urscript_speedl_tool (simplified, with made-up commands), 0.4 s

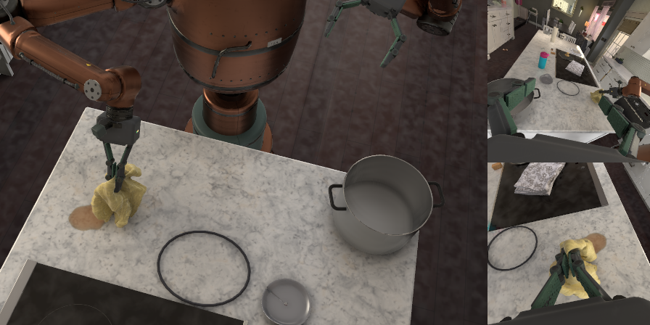R -264 1182 620, -10 79 -60, -98 0 18, 2. L 307 885 829, -47 36 -80, -88 -15 45, 138. Camera 1317, 5 86 51, 100 -6 0

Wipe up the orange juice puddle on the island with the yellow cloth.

right: speedl(in_tool([-0.050, 0.112, 0.172, -0.24, 0.02, 0.31]), a=5)
right: rq_move(247)
left: speedl(in_tool([0.000, 0.000, 0.000, 0.00, 0.00, 0.00]), a=5)
left: rq_move(0)
